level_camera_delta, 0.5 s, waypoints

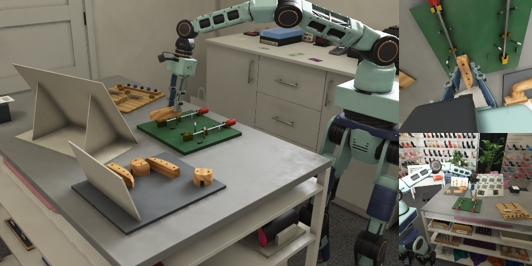R -90 539 1486, -18 98 -12, 63 2 -77, 30. Base. Camera 638, 0 40 92, 100 -1 0

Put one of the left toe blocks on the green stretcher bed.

R500506500500500500491 B500500500
